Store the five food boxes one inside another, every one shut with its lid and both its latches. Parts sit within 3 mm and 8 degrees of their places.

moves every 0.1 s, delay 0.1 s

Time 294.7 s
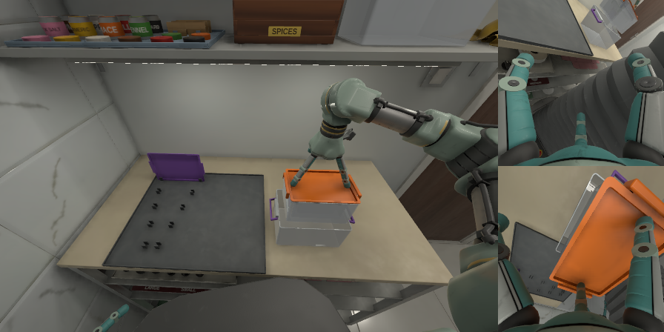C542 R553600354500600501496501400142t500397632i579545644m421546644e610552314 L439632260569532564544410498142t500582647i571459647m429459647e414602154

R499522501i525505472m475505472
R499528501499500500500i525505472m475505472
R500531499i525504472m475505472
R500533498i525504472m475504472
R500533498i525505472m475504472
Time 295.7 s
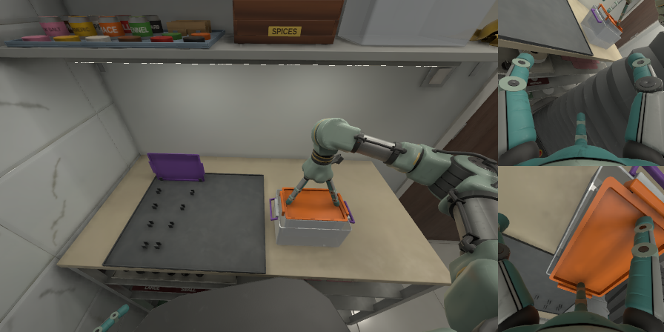C542 R553624355500600500496500400142t500397632i579545644m421546644e609567313 L439632260569533564544410498142t500582647i571459647m429459647e413602154

R499519498i525505472m475504472
R499514498i525504472m475504472
R499509499i525504472m475505472
R500507499i525504472m475505472
R500503499i525504472m475505472
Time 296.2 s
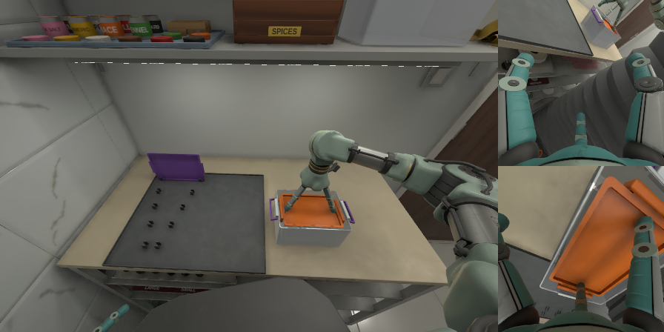C542 R552632354500600500496500400142t500397632i579545644m421546644e609572312 L439632260569533564544410498142t500582647i571459647m429459647e413602154

Ri525504472m475504472
Ri525504472m475504472
Ri525504472m475504472
Ri525504472m475504472
R500500499500500500500i525504472m475504472
Ri525504472m475504472
Ri525504472m475504472
Ri525504472m475504472
Ri525504472m475504472
Ri525504472m475504472
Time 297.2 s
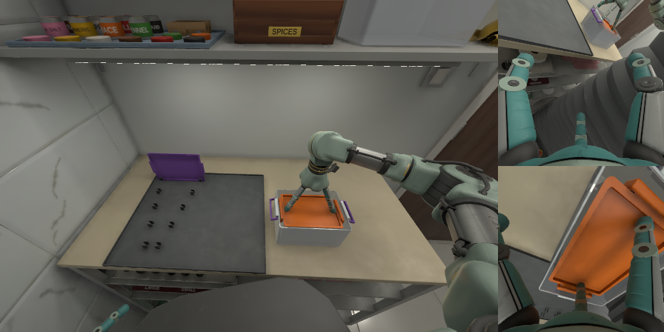C542 R552633355500600499496499400142t500397632i579545644m421546644e609573313 L439632260569532564544410498142t500582647i571459647m429459647e414603155

Ri525504472m475504472
Ri525504472m475504472
Ri525504472m475504472
Ri525504472m475504472
Ri525504472m475504472
Ri525504472m475504472
Ri525504472m475504472
R500499498i525504472m475504472
R500497498i525504472m475504472
R500496498i525504472m475504472
R500494498i525504472m475504472
R500495497i525504472m475504472
R500497497i526504472m475504472
R500499497i526504472m475504472
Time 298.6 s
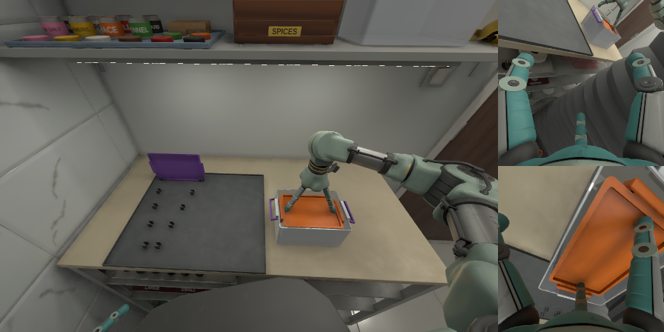C542 R552632354500600499496499400142t500397632i579545644m421545644e609572312 L439632260569533564544410498142t500582647i571459647m429459647e413602154

R500501498i525504472m475504472
Ri525504472m475504472
R500501499i525504472m475504472
Ri525504472m475504472
Ri525504472m475504472
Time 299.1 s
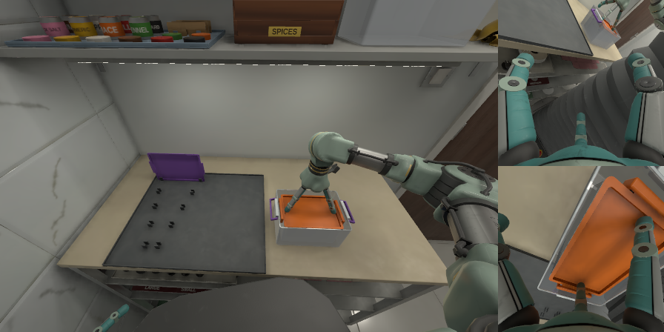C542 R553633354500600500496500400142t500397632i579545644m421545644e609573312 L439632260569532564544410498142t500582647i571459647m429459647e414602155

Ri525504472m475504472
Ri525504472m475504472
Ri525504472m475504472
Ri525504472m475504472
Ri525504472m475504472
Ri525504472m475504472
Ri525504472m475504472
Ri525504472m475504472
Ri525504472m475504472
Ri525504472m475504472
Rt500507506i505497495m496497495
Rt500513510i499498499m501498499
Rt500513510i497499500m503498500
Rt500500499i493499503m506499503
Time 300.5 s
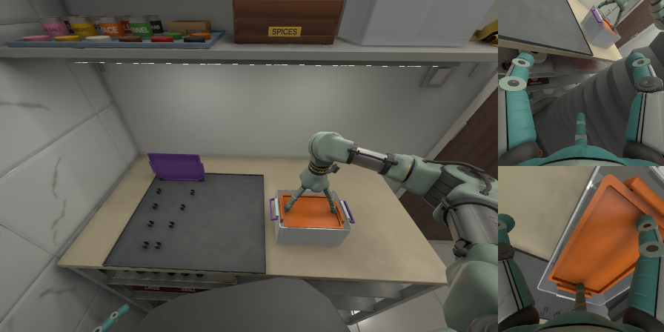C542 R552633354500600499496499400142t500403637i579543642m421543642e609573313 L439632260569532564544410498142t500582647i571459647m429459647e414602155

Rt500505501i481491507m519491507
Rt500516505i467482509m533482509
Rt500529509i454474506m546474506
Rt500499502i508505497m491505497
Ri520512493m479513492
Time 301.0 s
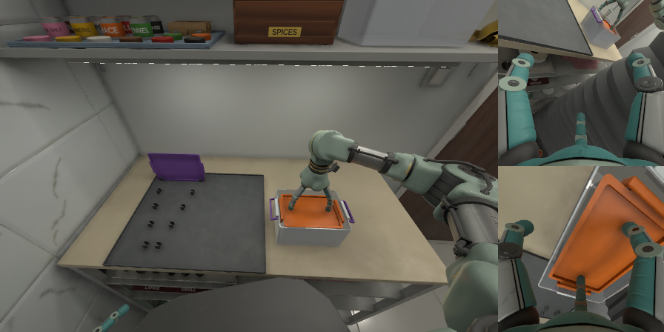C542 R552631354500600499496499400123t500424646i559534650m443533650e609572313 L439632261569532564544410498142t500582647i571459647m429459647e414603155

Ri529517489m469518488
Ri512507493m481511489
Rt500499499i505503497m489506493
Ri502500499m500499500
Ri502500500m502498502
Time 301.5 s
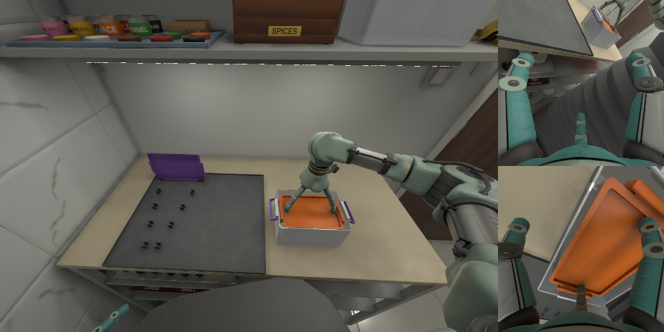C542 R552633354500600499496499400142t500413644i578546642m420547641e609573312 L439632260569533564544410498142t500582647i571459647m429459647e413602154

Ri501499499m503498502
Ri500499500m503498502
Ri498499501m503498502
R500498499i497499501
Ri497499502m503498502
R500497498i497498501
